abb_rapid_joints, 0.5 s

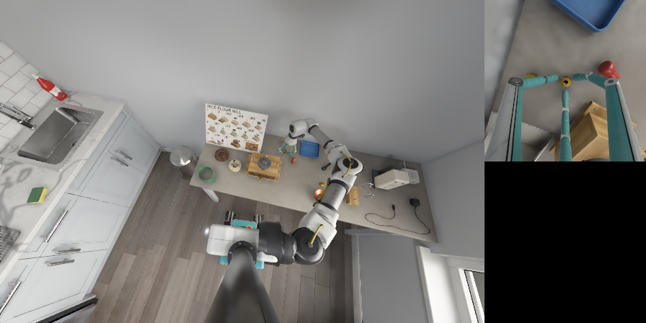R joints 84 39 -104 63 -87 72 31, 634 -251 17, -1 0 -100, -99 12 1, 36, tips 0 -24 200, 21 12 200, -21 12 200. Torso joints 438. Base. Camera 42 -2 1080, 40 5 -91, 11 -99 0
MoveAbsJ [83.5,38.7,-103.7,63.2,-86.8,71.8,31.4], vmax, fine, tool0;
g_MoveTo 35.7;
Set_thumb [0.0,-24.4,199.6];
Set_index [21.2,12.2,199.7];
Set_middle [-20.7,12.1,199.8];
Set_torso [437.9];
Set_base [0.0,0.0,0.0];

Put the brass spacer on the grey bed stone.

MoveAbsJ [82.7,38.5,-103.8,62.5,-86.9,70.9,31.0], vmax, fine, tool0;
g_MoveTo 23.5;
Set_thumb [0.0,-15.4,199.6];
Set_index [14.3,8.2,199.5];
Set_middle [-13.5,8.0,199.5];
